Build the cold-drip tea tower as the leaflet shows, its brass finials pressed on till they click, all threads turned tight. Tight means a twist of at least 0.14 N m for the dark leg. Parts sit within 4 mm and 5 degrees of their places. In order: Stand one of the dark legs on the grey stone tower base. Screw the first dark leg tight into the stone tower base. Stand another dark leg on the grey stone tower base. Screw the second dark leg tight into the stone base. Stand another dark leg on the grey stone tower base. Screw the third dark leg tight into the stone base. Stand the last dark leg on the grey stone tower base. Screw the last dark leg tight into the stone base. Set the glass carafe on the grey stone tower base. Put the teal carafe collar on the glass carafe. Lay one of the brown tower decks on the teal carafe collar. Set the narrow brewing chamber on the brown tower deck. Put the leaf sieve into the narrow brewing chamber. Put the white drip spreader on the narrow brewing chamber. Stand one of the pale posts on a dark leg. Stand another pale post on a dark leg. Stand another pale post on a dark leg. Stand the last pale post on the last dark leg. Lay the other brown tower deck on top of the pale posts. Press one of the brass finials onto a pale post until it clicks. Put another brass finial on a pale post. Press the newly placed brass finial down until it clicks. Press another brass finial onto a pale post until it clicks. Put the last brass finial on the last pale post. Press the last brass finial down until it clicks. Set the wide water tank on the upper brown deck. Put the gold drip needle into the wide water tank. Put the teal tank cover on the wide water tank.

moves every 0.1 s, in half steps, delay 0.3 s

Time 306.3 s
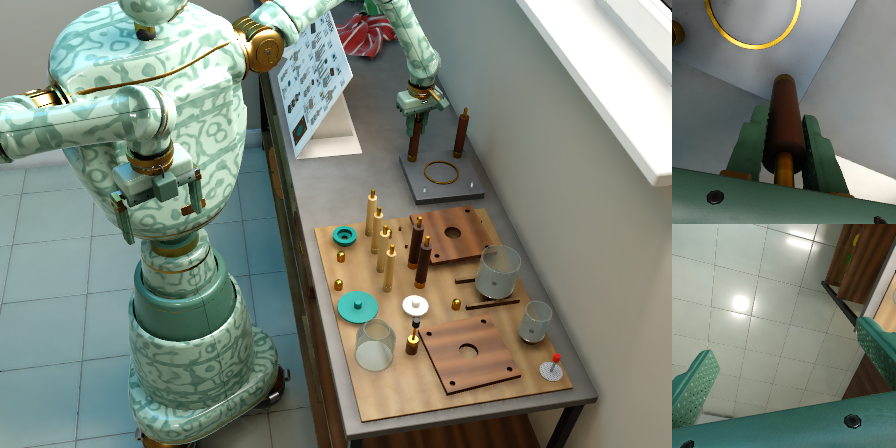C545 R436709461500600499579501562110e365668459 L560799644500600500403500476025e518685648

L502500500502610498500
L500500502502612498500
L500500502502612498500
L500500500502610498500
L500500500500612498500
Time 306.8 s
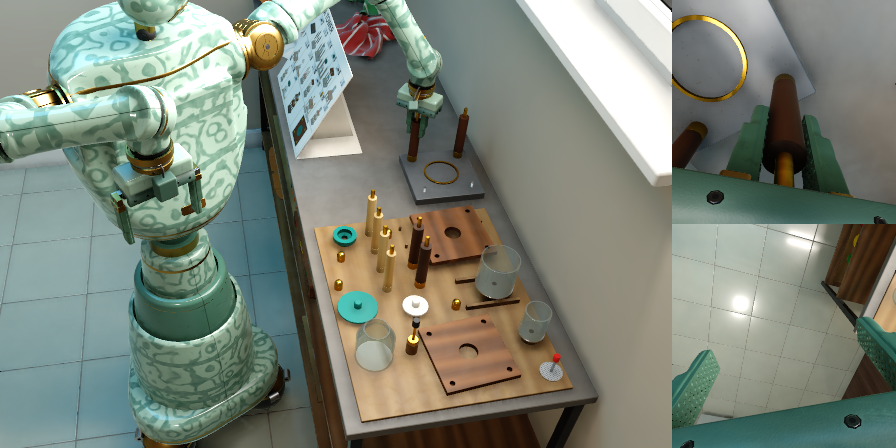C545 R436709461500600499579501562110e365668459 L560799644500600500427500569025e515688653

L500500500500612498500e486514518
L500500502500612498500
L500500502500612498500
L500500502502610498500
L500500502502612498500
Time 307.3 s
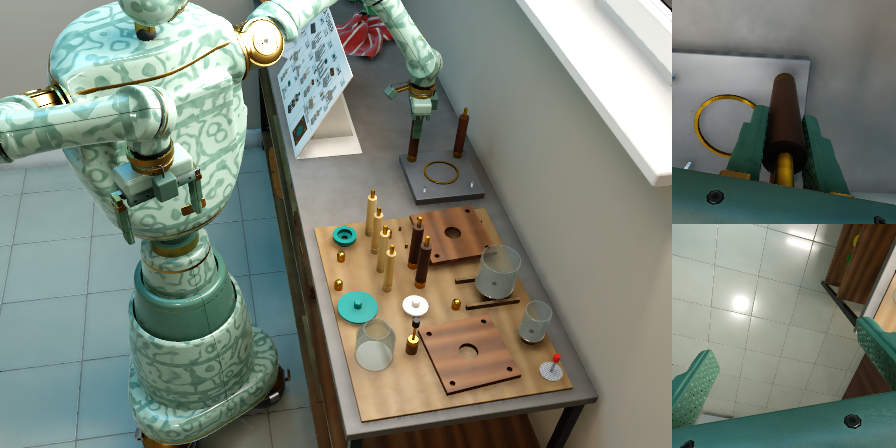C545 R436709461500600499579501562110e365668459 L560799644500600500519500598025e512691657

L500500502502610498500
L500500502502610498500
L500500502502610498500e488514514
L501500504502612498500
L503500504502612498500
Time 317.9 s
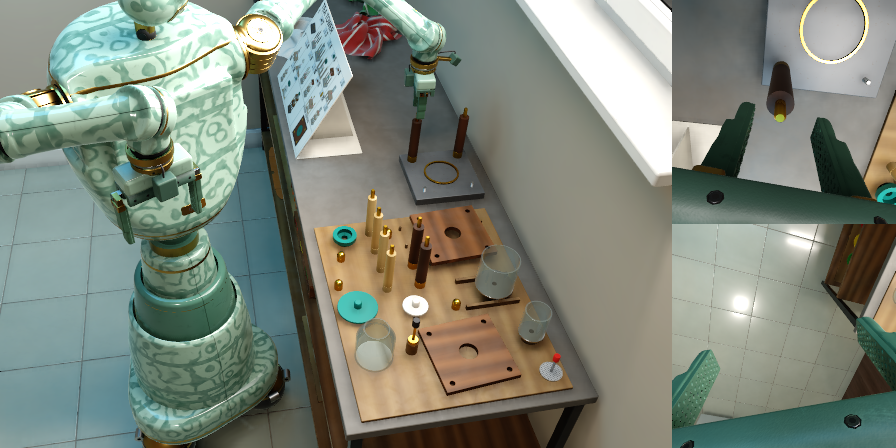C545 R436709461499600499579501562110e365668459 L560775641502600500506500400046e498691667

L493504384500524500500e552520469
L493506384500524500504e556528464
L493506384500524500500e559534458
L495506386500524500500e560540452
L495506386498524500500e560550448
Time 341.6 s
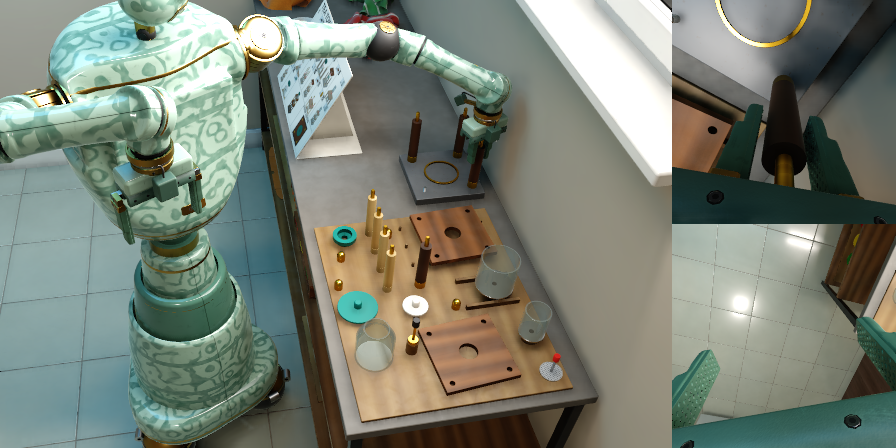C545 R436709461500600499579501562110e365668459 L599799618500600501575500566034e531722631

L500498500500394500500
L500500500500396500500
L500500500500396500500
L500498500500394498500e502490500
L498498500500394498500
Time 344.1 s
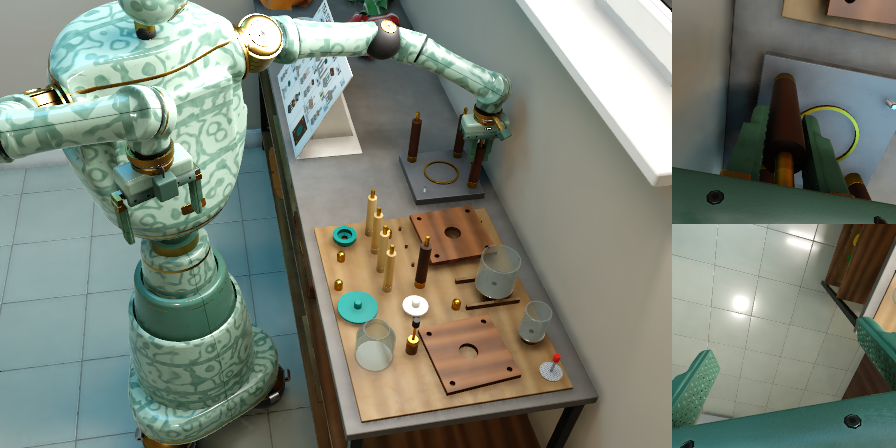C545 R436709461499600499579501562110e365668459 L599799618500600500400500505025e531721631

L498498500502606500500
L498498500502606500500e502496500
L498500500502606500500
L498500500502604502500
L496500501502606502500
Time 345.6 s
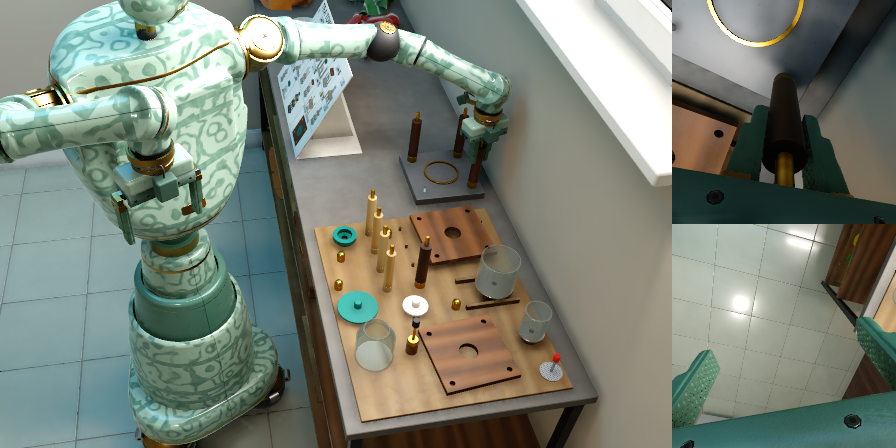C545 R436709461499600499579501562110e365668459 L599799617500600500597500524025e531723631

L499500504502598500500
L499500504502564500500
hold
hold
hold
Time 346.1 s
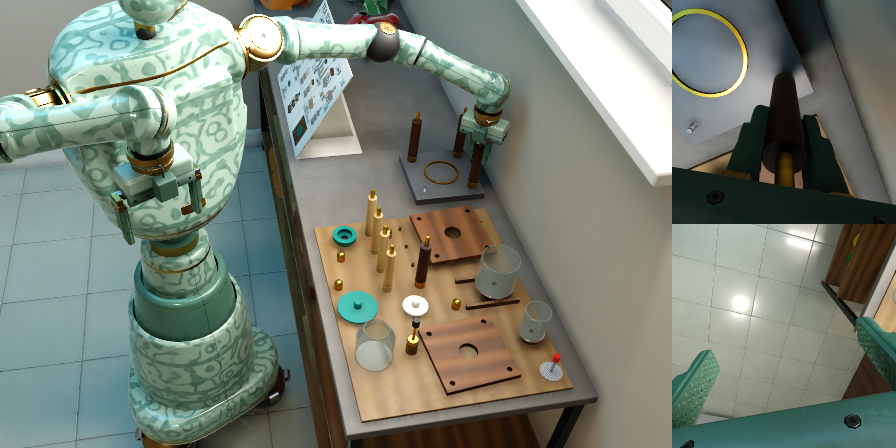C545 R436709461500600499579501562110e365668459 L599799617500600500583500444025e531723631

L501500504502500500510
L501500504502500500509
hold
hold
L498498500500476498500
L498498500500436498500
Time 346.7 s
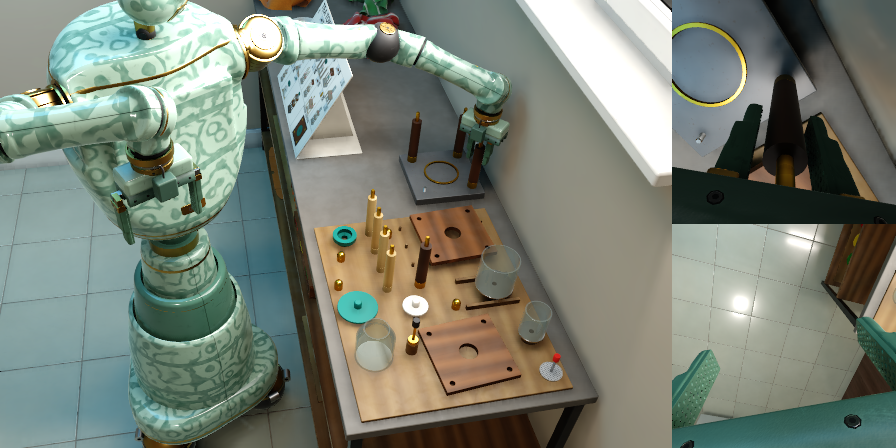C545 R436709461500600499579501562110e365668459 L599799618499600500582501442034e531723631

L498498500500406500500
L500500500500396500500
L500500500500394500500
L500498500500394500500
L500498500498394500500
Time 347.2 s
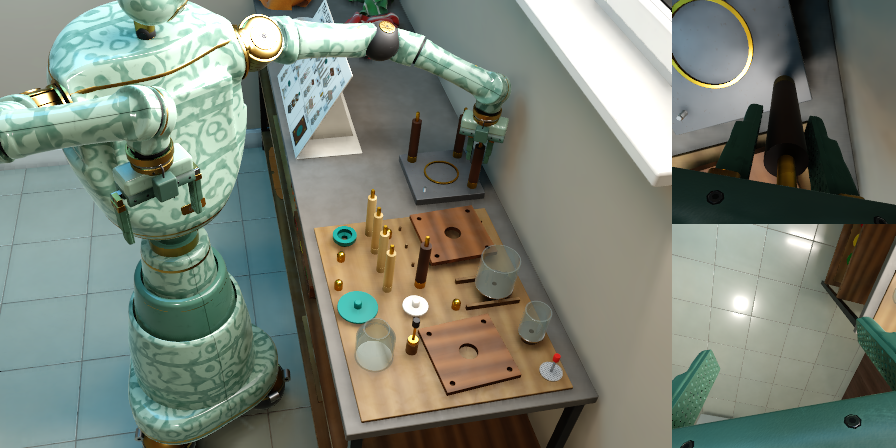C545 R436709461500600499579501562110e365668459 L599799618500600501599500486034e531722631

L498498500498394500500
L498498500500394500500
L500498500500394500500
L500500500500394500500
L500500500500394500500
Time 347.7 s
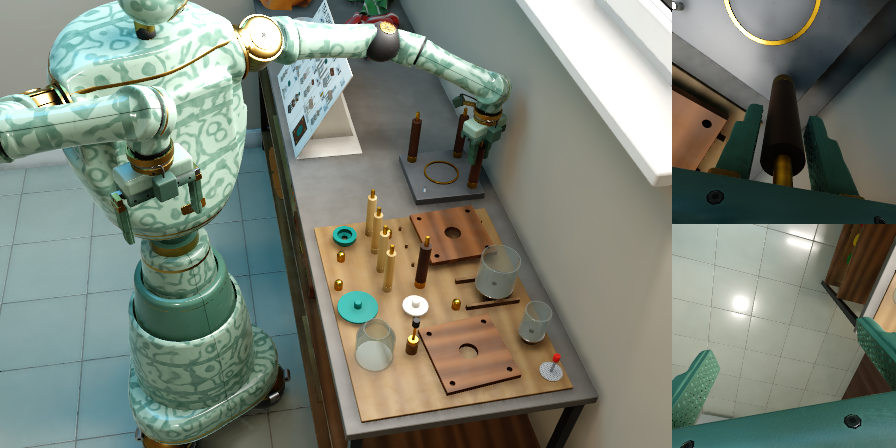C545 R436709461500600499579501562110e365668459 L599799618500600500568500573034e531722631

L498500500500394500500
L498498500500394498500
L500498502500396498500e502490502
L500498500500396500500
L500498500498394500500
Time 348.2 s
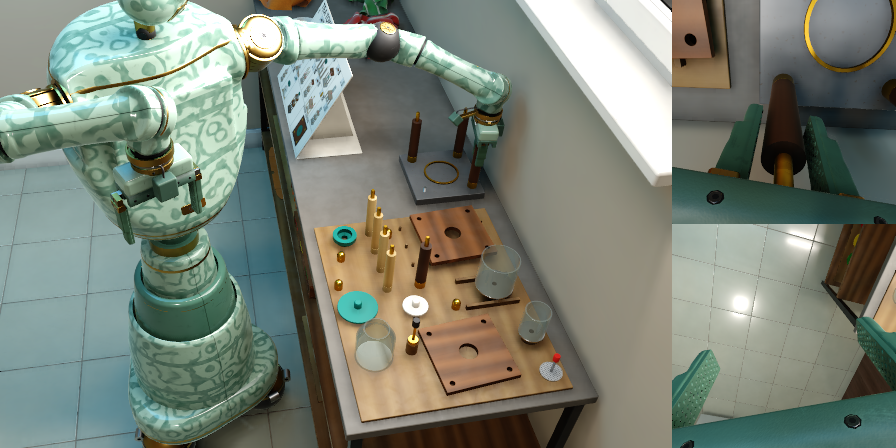C545 R436709461500600499579501562110e365668459 L599799618500600500480500598034e531722631

L498500500500394500500
L498500500500394500500
L500500498500396498500
L500498500500394498500
L500498502500394500500
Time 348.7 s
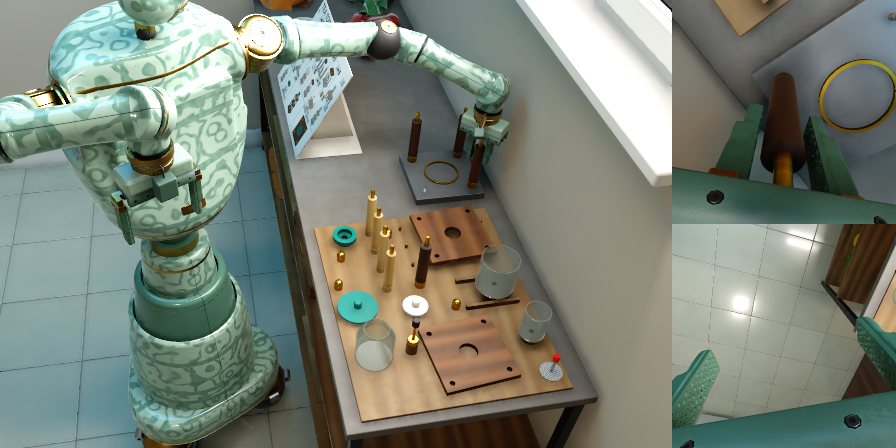C545 R436709461500600499579501562110e365668459 L599799618500600501413499549034e532721631

L498498500500418500500
L498500498500458500500
hold
hold
L500498500500500500481
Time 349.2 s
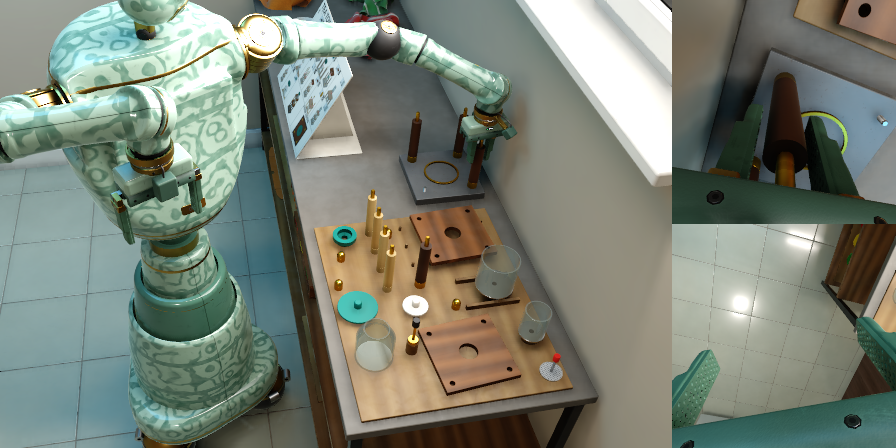C545 R436709461500600499579501562110e365668459 L599799618500600501409500460034e532721631

hold
hold
hold
L500500500500524500500
L500500500500564500500
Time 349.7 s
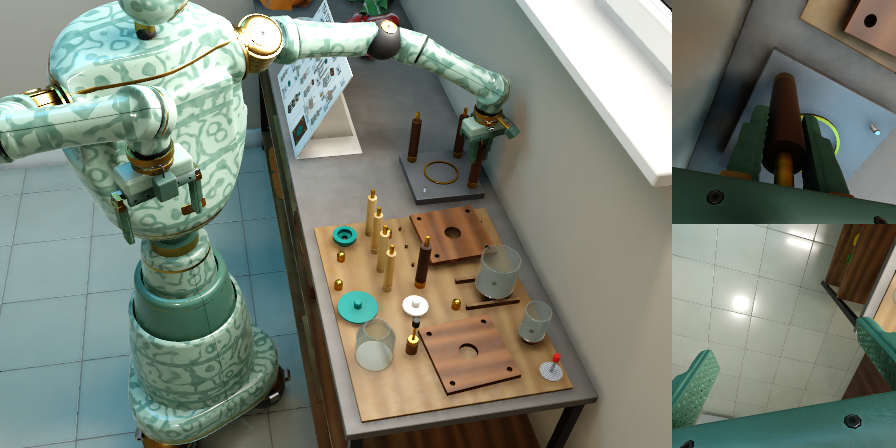C545 R436709461499600499579501562110e365668459 L599799618500600501409500458025e532721631

L500500500500594500500
L498500500500604500500
L498500500500604500500
L498500500500606500500
L498500500500606502500
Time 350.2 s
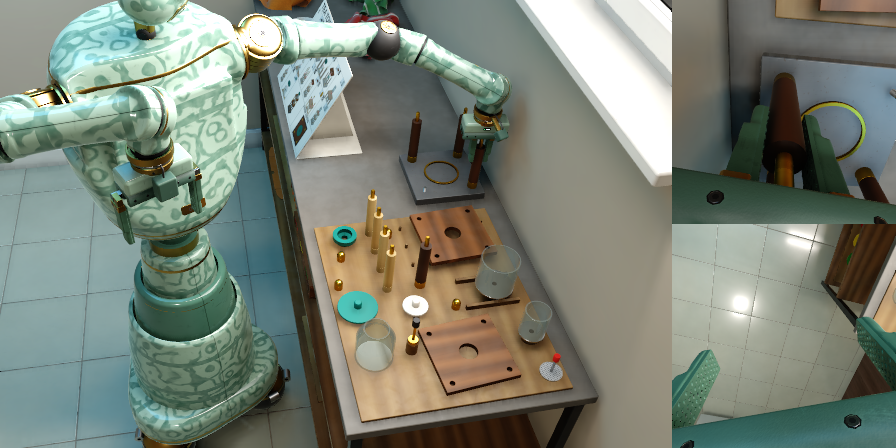C545 R436709461500600499579501562110e365668459 L599799618500600501401500514025e531721631

L498500500500606502500e501496496
L498500500500606502500
L498500500500606502500
L496500501500606502500
L496500503502606502500
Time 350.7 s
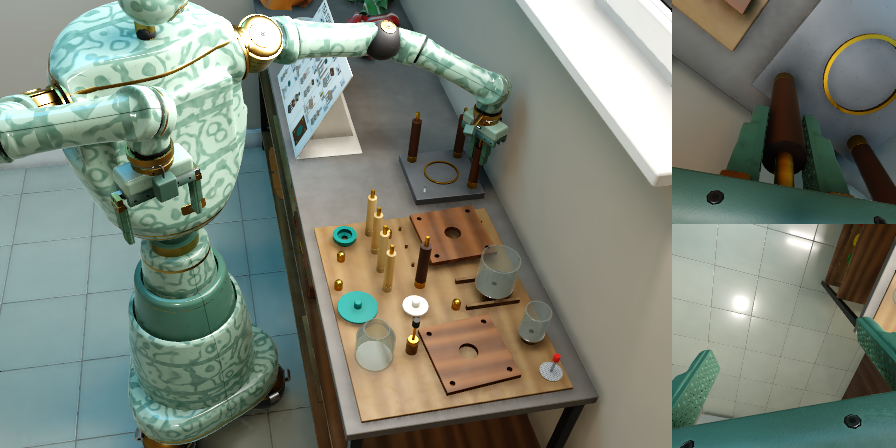C545 R436709461500600499579501562110e365668459 L599799618500600500454500589025e532721631

L496500503502606502500
L496500503502606502500
L496500503502606502500
L496500503502606500500
L498500502502604500500
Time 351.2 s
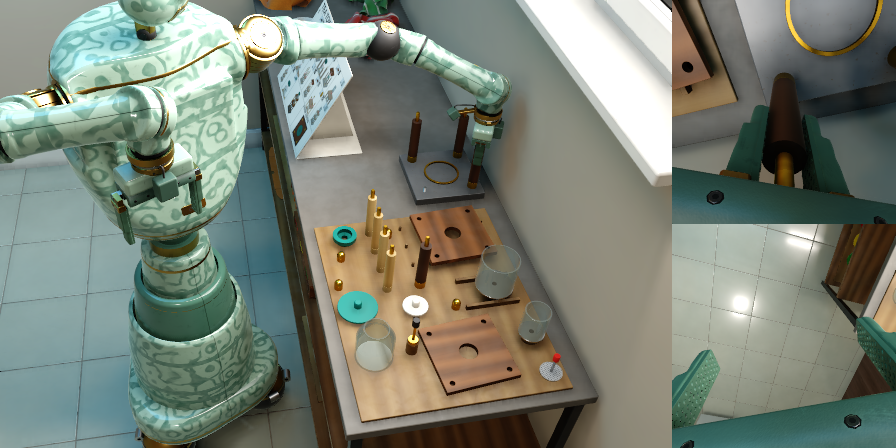C545 R436709461499600499579501562110e365668459 L599799618500600500546500589025e531722631

L498500502502604500500
L499500504502606500500
L499500504502606500500
L499500504502606500500
L499500504502606500500
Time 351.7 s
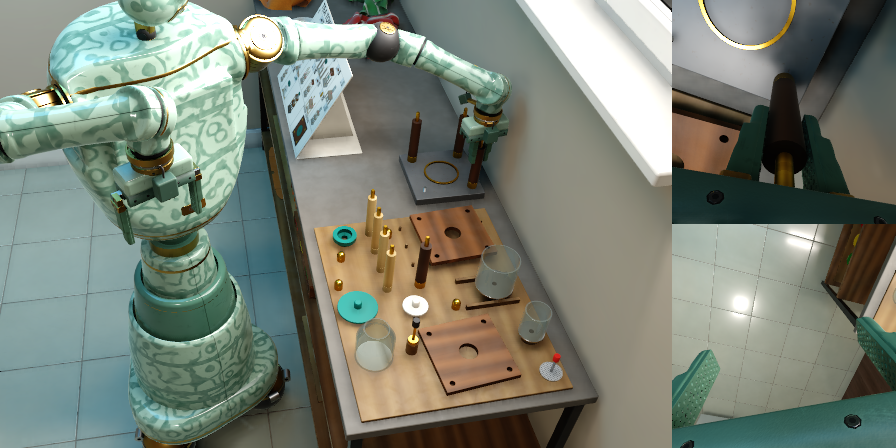C545 R436709461500600499579501562110e365668459 L599799617500600500599500515025e531723631

L499500504502584500500
L499500504502542500500
hold
hold
L501500504502500500510
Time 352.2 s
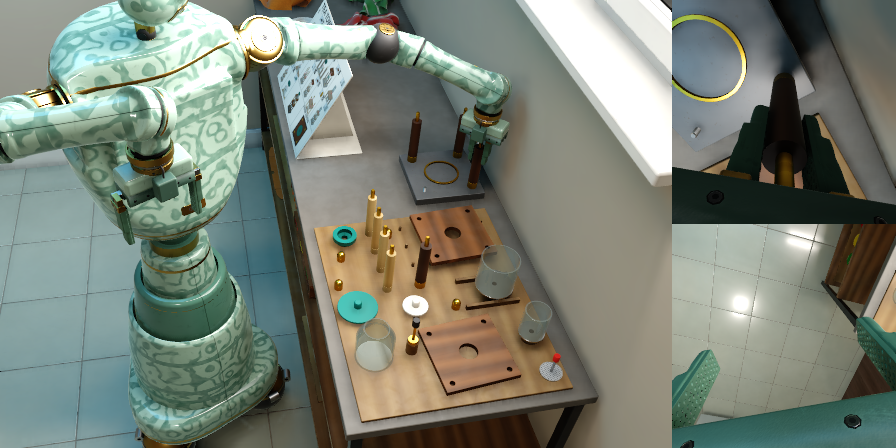C545 R436709461500600499579501562110e365668459 L599799617500600500582500443025e531724631

L501500504502500500509
hold
hold
L498498500500492500500
L498498500500452498500
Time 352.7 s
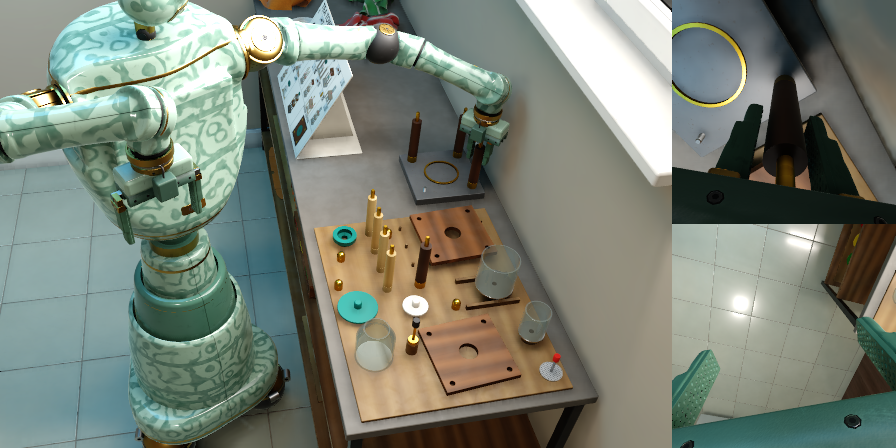C545 R436709461500600499579501562110e365668459 L599799618500600500582501442034e531724631

L500498500500410498500e502490502
L500498500500390500500
L500498500500384500500
L498500500500384500500
L498500500500384500500
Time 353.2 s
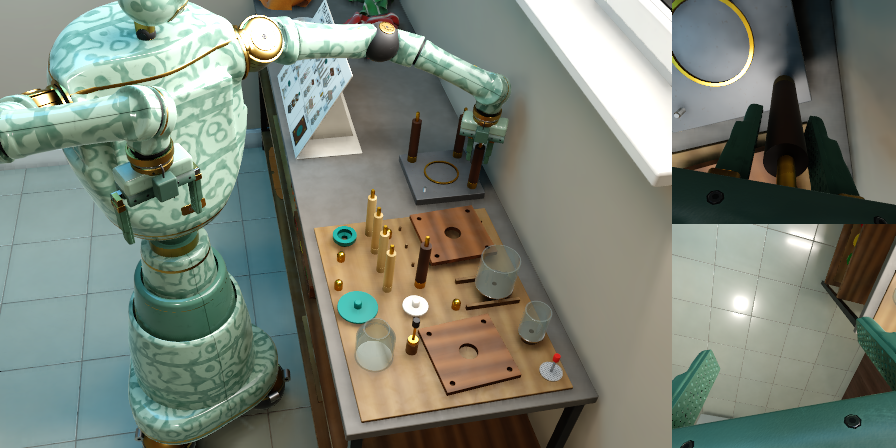C545 R436709461500600499579501562110e365668459 L599799618500600501600500491034e531722631

L500500500498384500500
L500500500500384500500
L500498500500384500500
L498498500500384498500
L498498500500384498500
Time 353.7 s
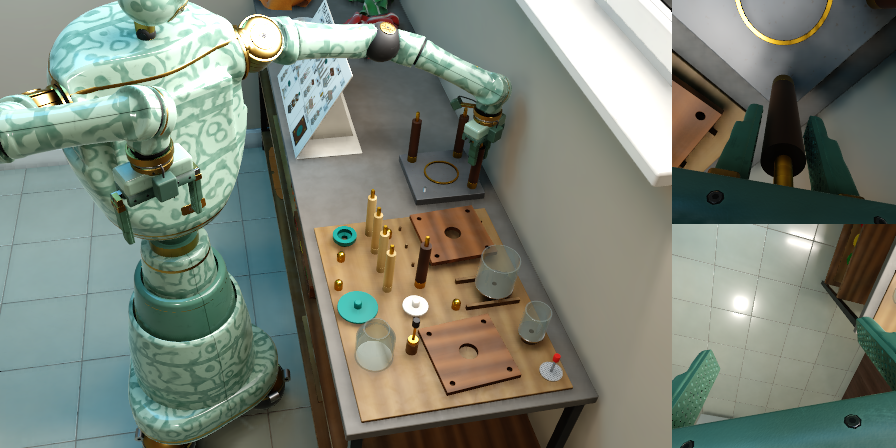C545 R436709461500600499579501562110e365668459 L599799618500600501558500582034e531722631

L498498502500384500500
L500500500498384500500
L500500500498384500500e503492496
L500500500500384500500
L500496500500384498500
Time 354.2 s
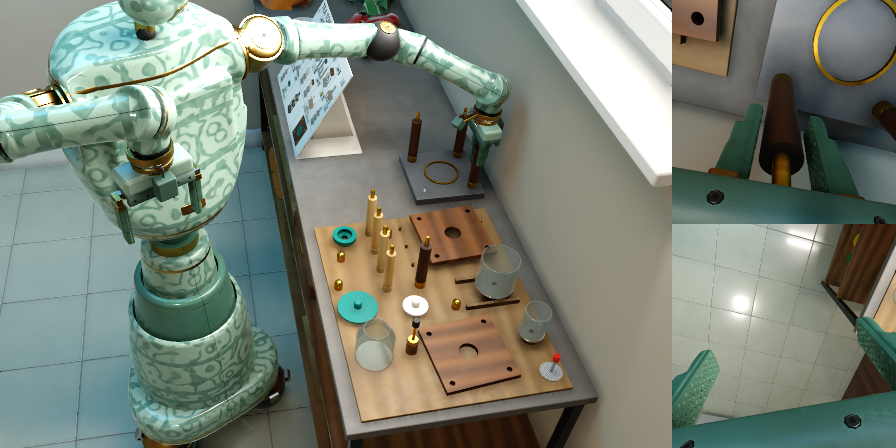C545 R436709461500600499579501562110e365668459 L599799618500600501458499591034e531722631

L498498500500384498500
L498498500500384500500
L500500500500384500500
L500500500500392500500
L500500500500430498500
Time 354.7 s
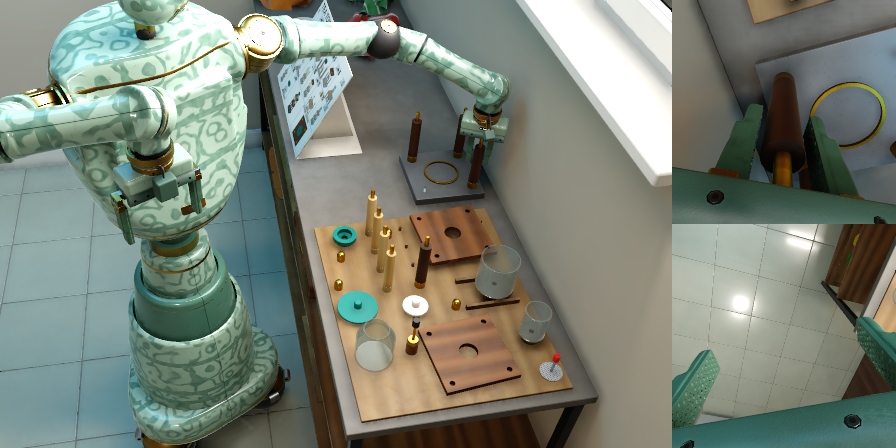C545 R436709461500600499579501562110e365668459 L599799618500600501400500509034e532721631

hold
L498498500500496500500
L500498500500500500481
hold
hold
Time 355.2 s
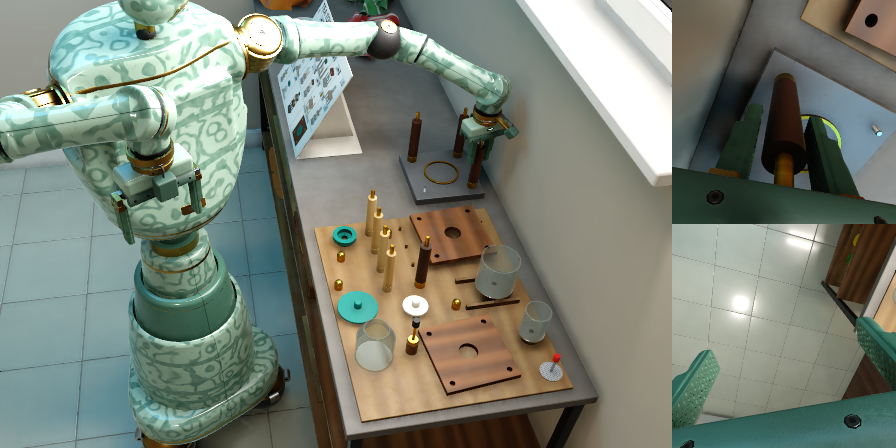C545 R436709461500600499579501562110e365668459 L599799618500600501409500458034e532721631

hold
L500500500500508500500
L500500500500544500500
L500500500500582500500
L500500500500600500500
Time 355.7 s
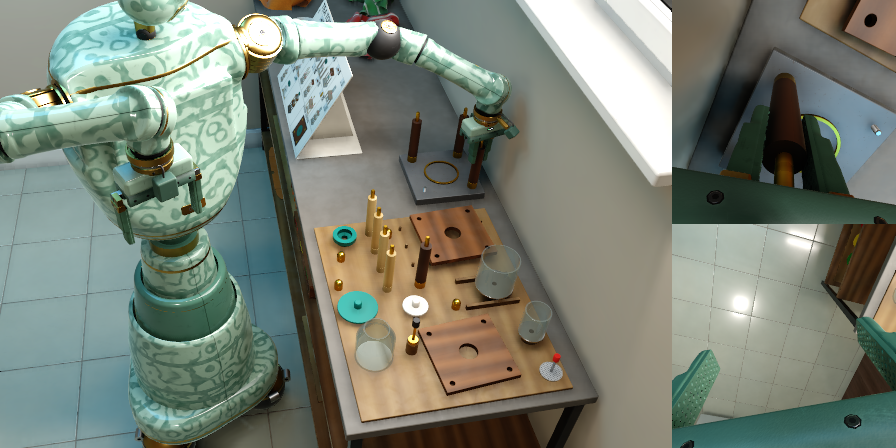C545 R436709461500600499579501562110e365668459 L599799618500600501408500460025e532721630

L498500500500604500500
L498500500500606500500
L498500500500606500500
L498500500500606500500
L498500500500604500500
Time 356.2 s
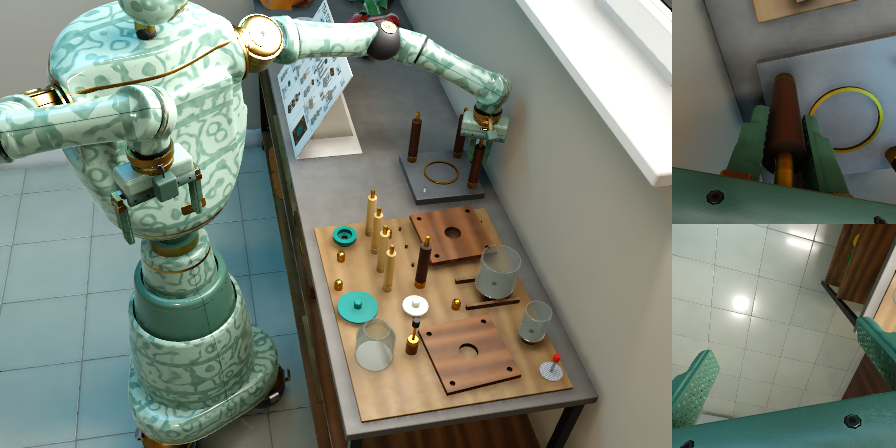C545 R436709461499600499579501562110e365668459 L599799618500600500409500542025e531721631

L498500500502606502500
L498500500502606502500
L496500501500606500500e500496502
L496500503502606500500
L496500503502606500500
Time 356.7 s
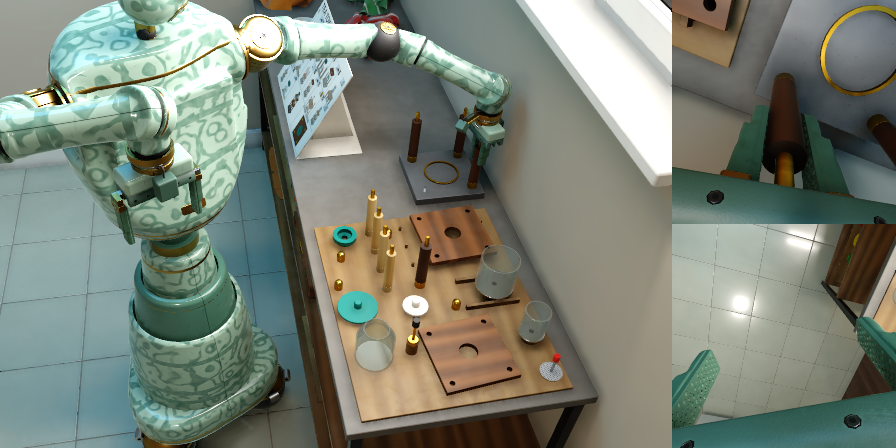C545 R436709461499600499579501562110e365668459 L599799618500600500481500598025e531722631

L496500503502606500500
L496500503502604500500
L496500503502606500500
L498500502502606500500
L499500504502606500500
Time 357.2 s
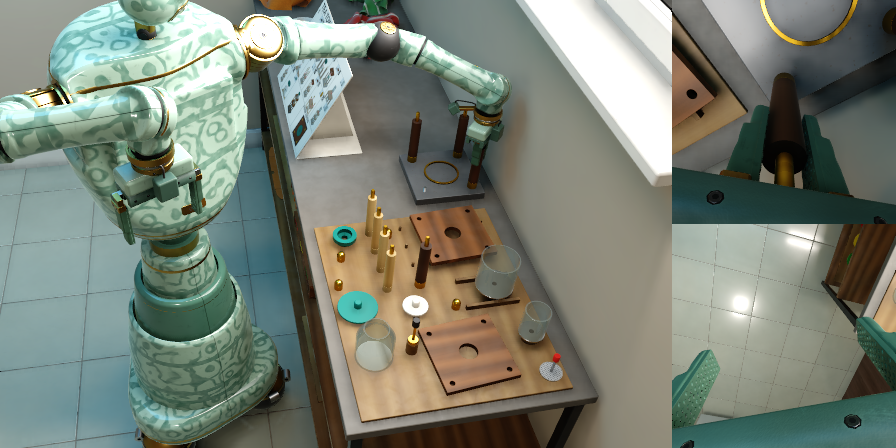C545 R436709461499600499579501562110e365668459 L599799617500600500569500572025e531722631

L499500504502606500500
L499500504502604500500
L499500504502606500500
L499500504502598500500e502494500
L499500504502564500500
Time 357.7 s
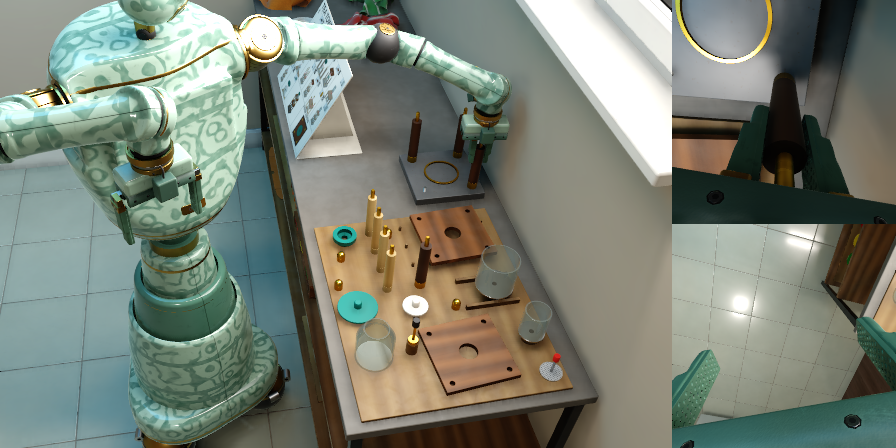C545 R436709461500600499579501562110e365668459 L599799617500600500599500486025e531723631

hold
hold
hold
L501500504502500500510
L501500504502500500509
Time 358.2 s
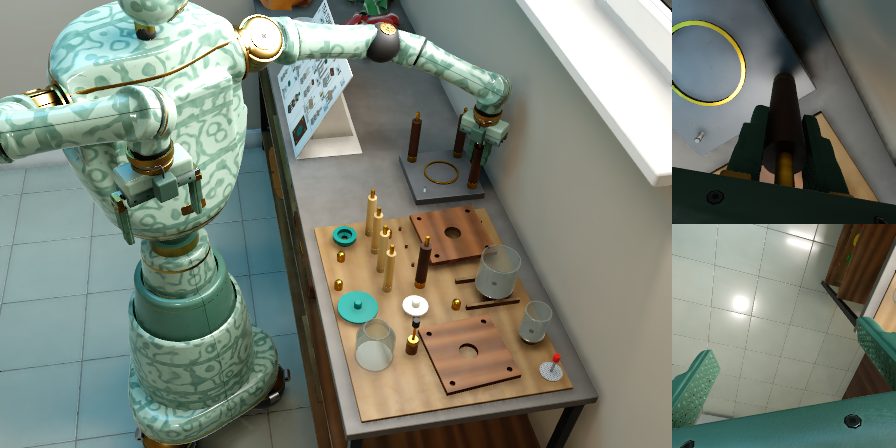C545 R436709461500600499579501562110e365668459 L599800617499600500582500442025e531723631

hold
hold
L500498500500476498500
L498498500500436498500
L498498500500406500500
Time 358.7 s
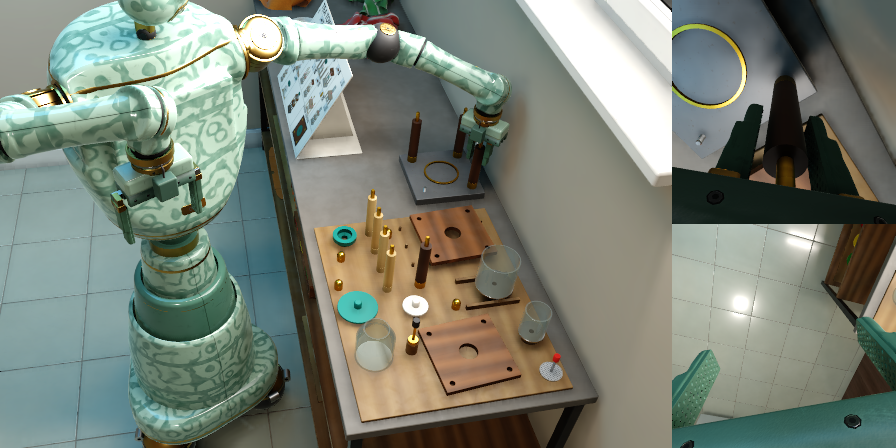C545 R436709461500600499579501562110e365668459 L599800618499600501581501442034e531723631

L500500500500396500500
L500500500500394500500
L500500500500394500500
L498498500500394500500
L498498500500394500500
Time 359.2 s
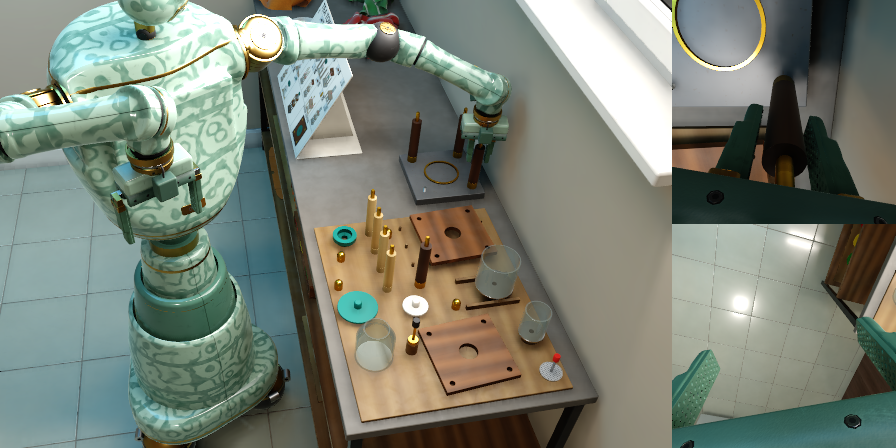C545 R436709461500600499579501562110e365668459 L599800618500600501599500515034e531723631

L498498502500394498500
L500500500500394498500
L500500500498394500500
L500500498498394500500
L498498500500394500500
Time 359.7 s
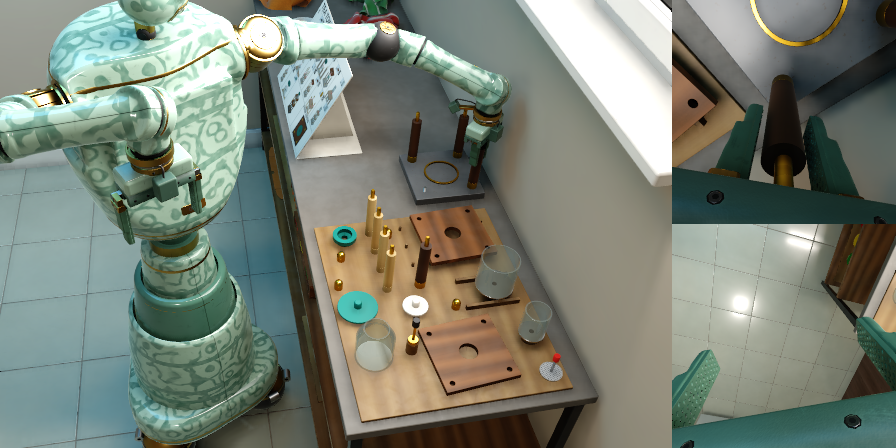C545 R436709461500600499579501562110e365668459 L599800618500600501545499589034e531722631

L498498500500394500500
L500498502500394498500
L500500500500394498500
L500498500500394500500e501492496
L500498500498394500500
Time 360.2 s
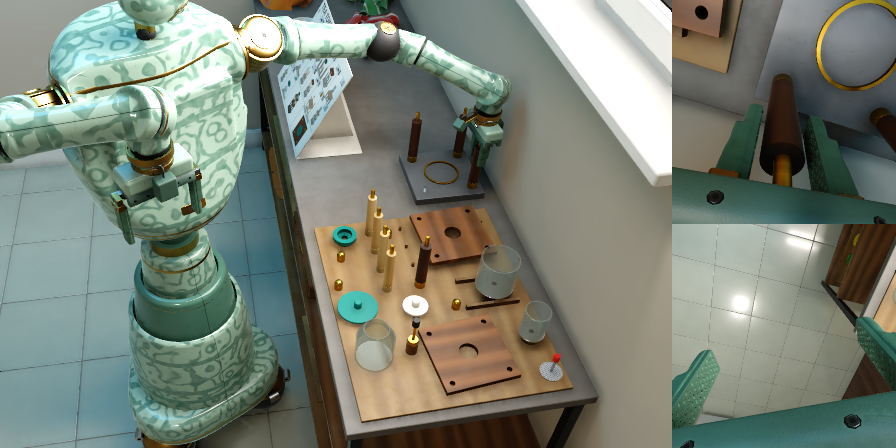C545 R436709461500600499579501562110e365668459 L599800618500600501453499588034e531722631

L500498500498394498500
L498500500500394500500
L498500500500394500500
L500500500500394500500
L500498500500418500500
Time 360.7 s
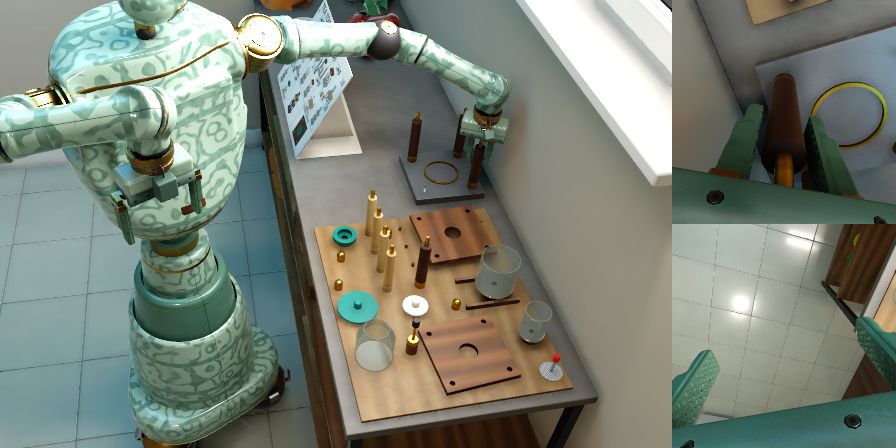C545 R436709461500600499579501562110e365668459 L599800618500600501401500513034e532721630

L500498500500458500500
hold
hold
L498500500500500498481
hold
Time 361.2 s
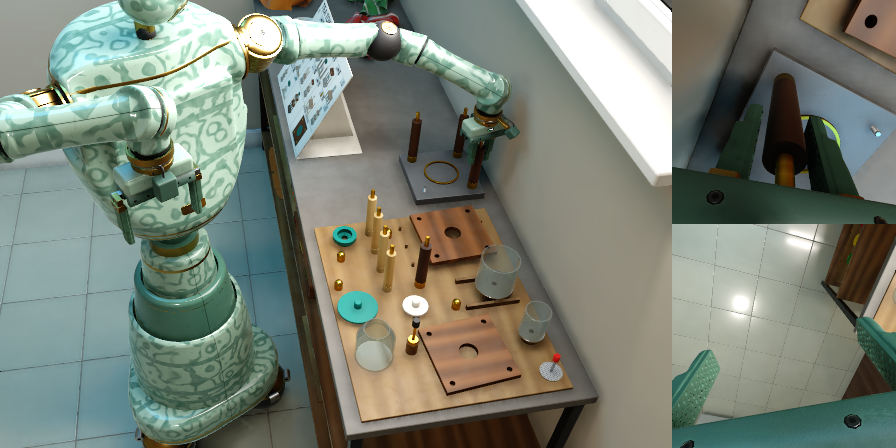C545 R436709461500600499579501562110e365668459 L599800618499600501410500457034e532721630

L498498500500500500500
L500498500
L500498500500524500500
L500498500500564500500
L500498500500592500500
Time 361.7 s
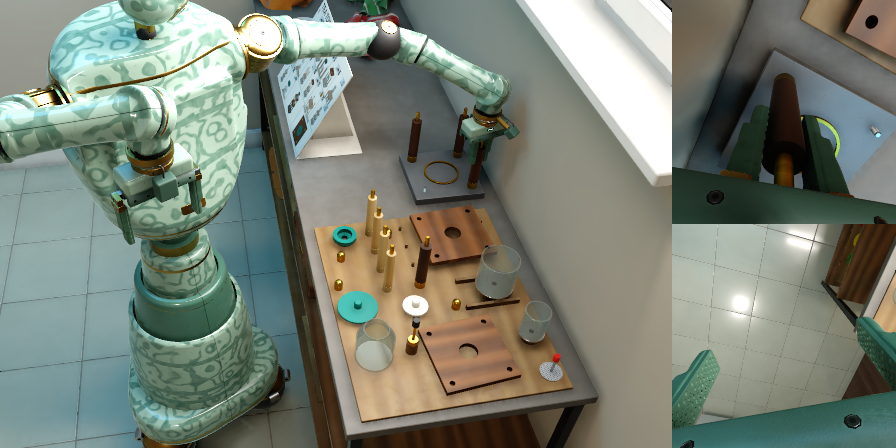C545 R436709461499600499579501562110e365668459 L599800618500600500410500457025e532721630

L498498500500602500500
L498498500500604500500
L498498500500606500500
L498498500502606500500
L498498500502604500500
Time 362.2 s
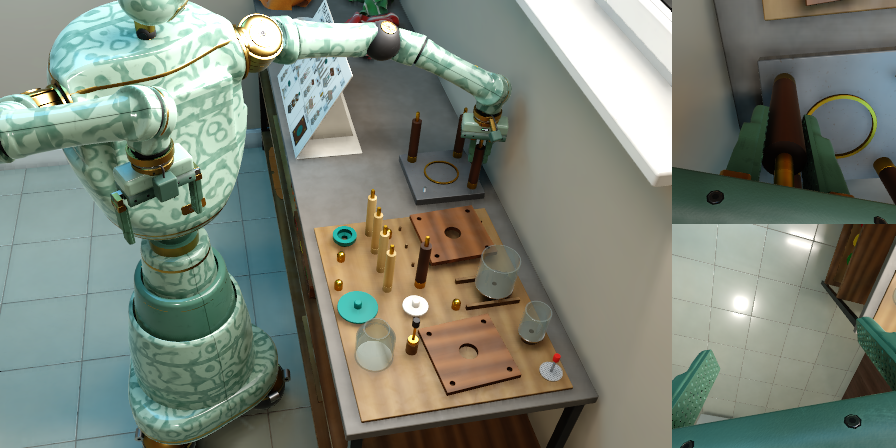C545 R436709461499600499579501562110e365668459 L599800618500600500405500531025e531721631

L498498500502604500500e502496500
L498498500502604502500
L498498500502606502500
L496498503500606500500
L496500503500604500500
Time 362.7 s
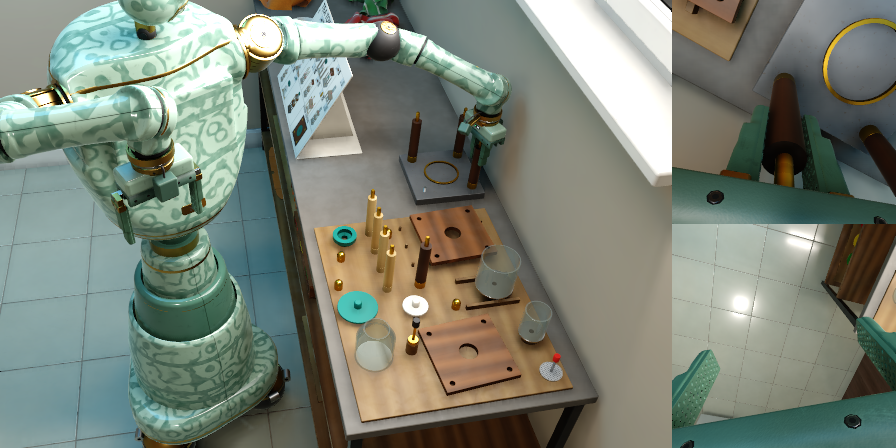C545 R436709461499600499579501562110e365668459 L599800618500600500469500595025e532722631

L496500503502604500500
L498500502502604500500
L498500502502604500500
L498500502502606500500
L498500502502606500500
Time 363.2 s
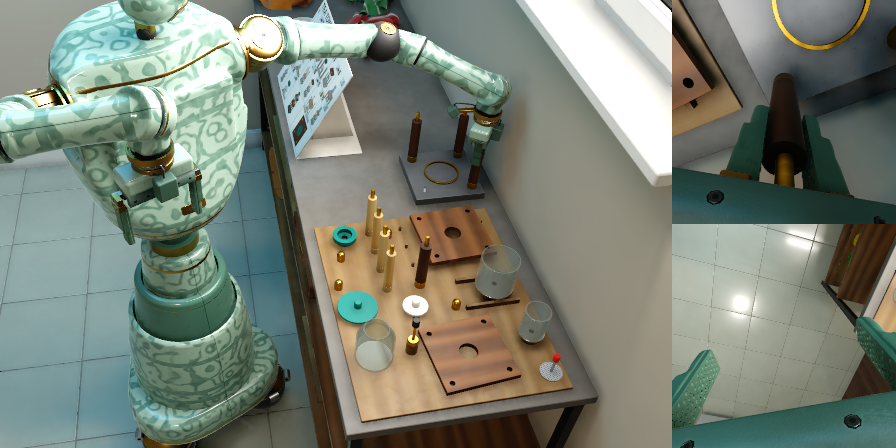C545 R436709461499600499579501562110e365668459 L599800618500600500559500581025e531722631

L499500504502604500500
L499500504502604500500
L499500504502594500500
L499500504502576500500e502494500
L499500504502562500500
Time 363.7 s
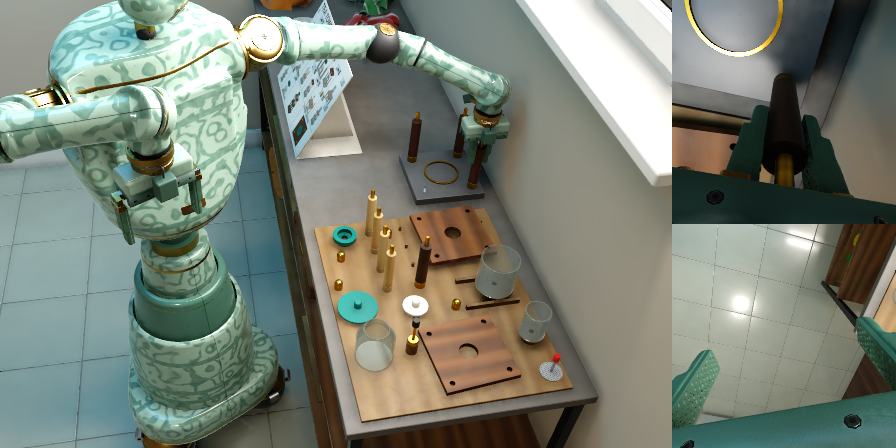C545 R436709461500600499579501562110e365668459 L599800617500600500600500500025e531724631

L499500504502558500500
L499500504502546500500
L499500504502524500500
L499500504502508500500
hold
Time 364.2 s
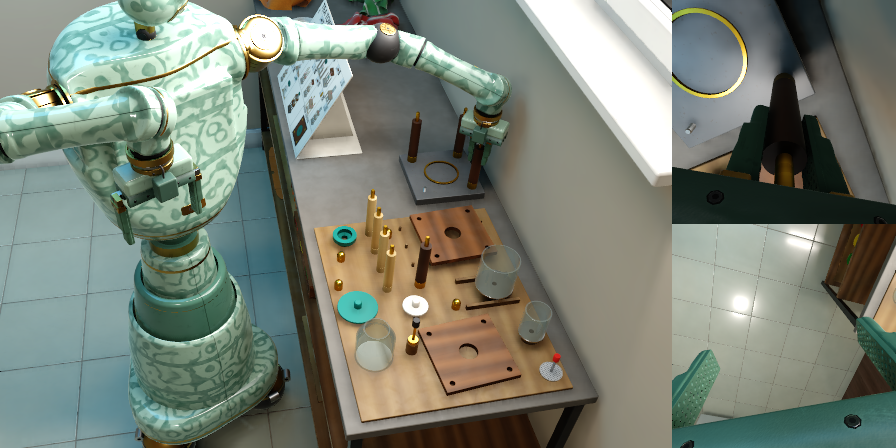C545 R436709461500600499579501562110e365668459 L599800617500600500584500446025e531723631

hold
L499500504500500500521
hold
hold
L500498500
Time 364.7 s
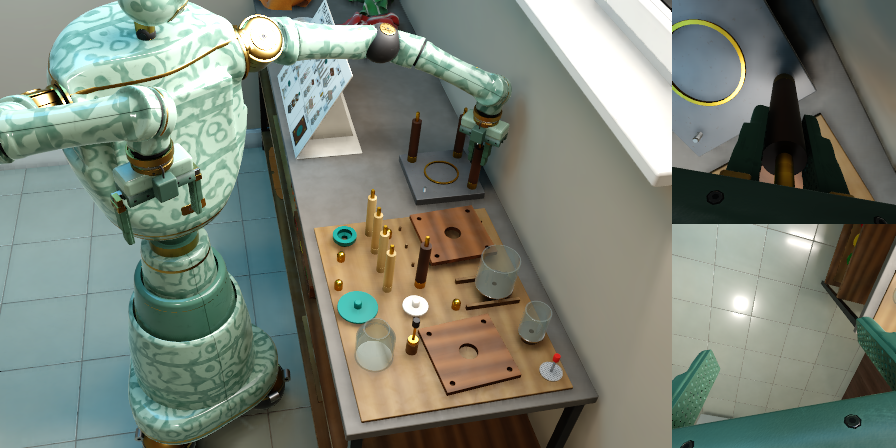C545 R436709461500600499579501562110e365668459 L599800618500600500583500444027e531723631

hold
hold
hold
L498488500
L498472500
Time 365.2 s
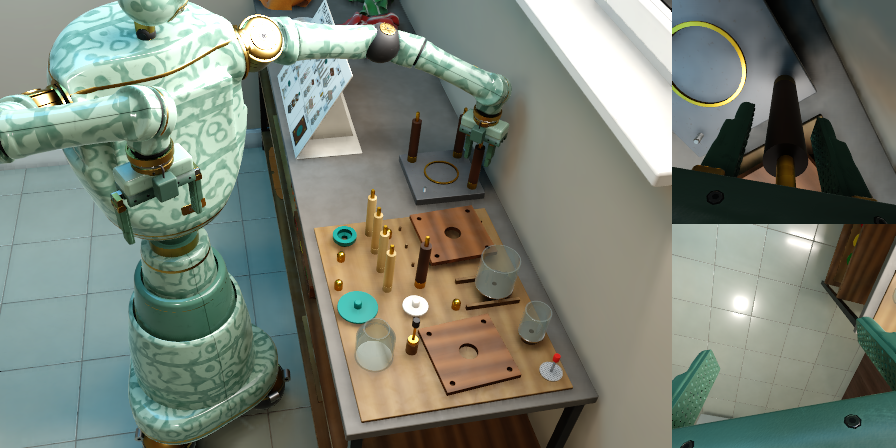C545 R436709461500600499579501562110e365668459 L599800618500600500583500444046e531723631

L500446500
L498426498
L485414492
L469416480500502500500
L450442454500504500500
L438474430
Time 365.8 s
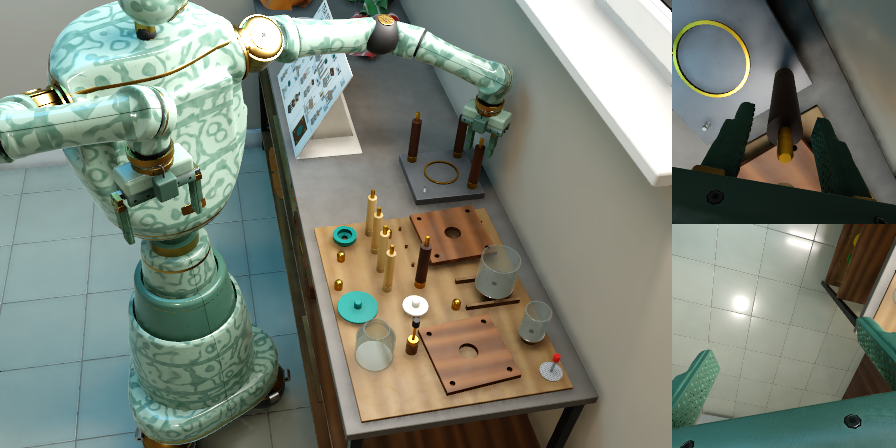C545 R436709461499600499579501562110e365668459 L598788618500600500583500444046e530716637

L440496411500504502500
L447502404498506502503
L452504397498508502500
L454504399498506502500
L456504399500506500500
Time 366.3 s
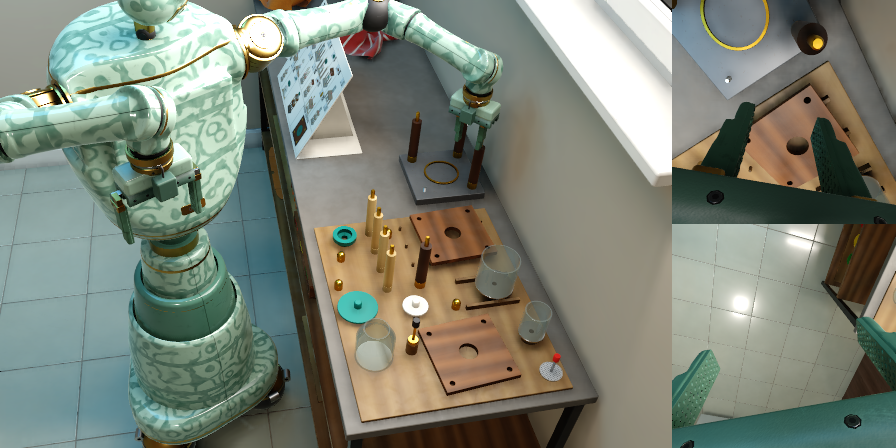C545 R436709461499600499579501562110e365668459 L585778602501600501581500441046e527710642

L458504399500508500504
L460502398498508500500
L460502398498506500500
L460502398500506500500e522526435
L458504399500508500500
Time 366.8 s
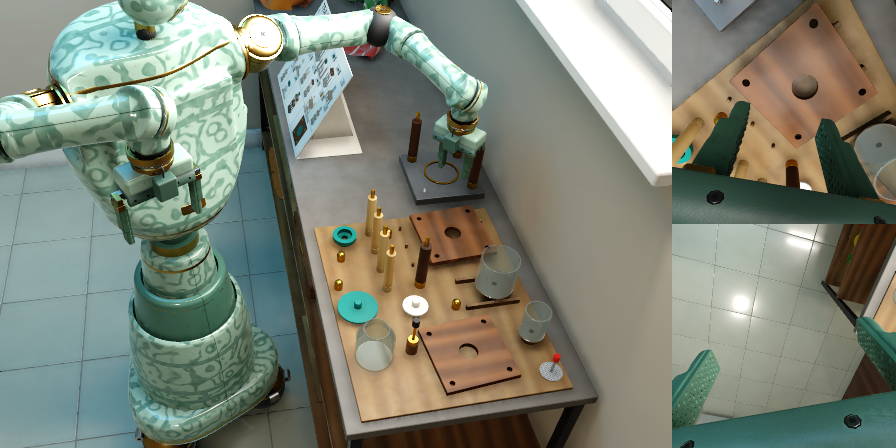C545 R436709461499600499579501562110e365668459 L574779576500600501577500436053e531718632

L460502398500508500500
L461504402500506500500
L464504408498506500500
L467504420498506500500
L476502443
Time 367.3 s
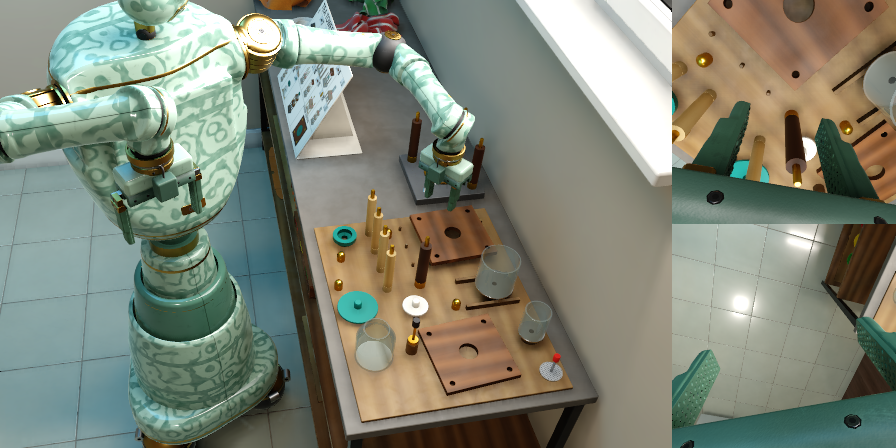C545 R436709461499600499579501562110e365668459 L564780550500600501573500431053e536725614

L485502466500502500500
L494500485
hold
hold
hold
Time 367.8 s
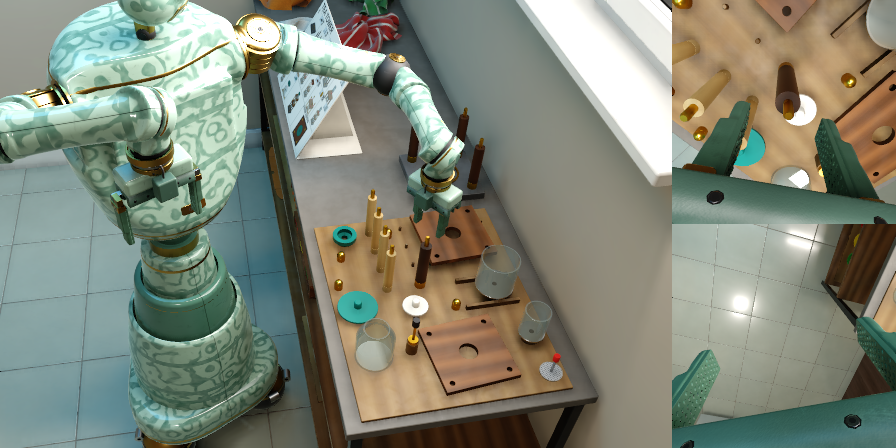C545 R436709461499600499579501562110e365668459 L557781534500600501570500429053e536728603

L500510498
L502524498
L502542498
L502554498
L500564498
L500564500
